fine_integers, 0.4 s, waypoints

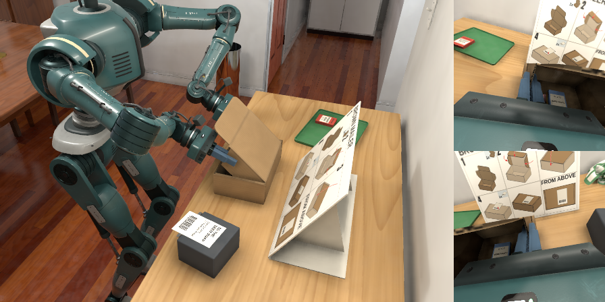R 473 -144 132, 92 -7 -38, -7 -100 1, 2. L 489 69 128, 92 -8 -39, -8 -100 0, 2. Base. Camera 664 -1048 831, -18 79 -59, 97 23 1
47314,-14418,13187,25720,-831,17181,200,48863,6932,12764,25777,-1047,17088,201,0,0,0

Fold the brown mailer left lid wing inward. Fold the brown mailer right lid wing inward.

47323,-14192,13057,25791,-642,17091,40,48758,6595,12649,25844,-1310,16875,2401,20,5,-1
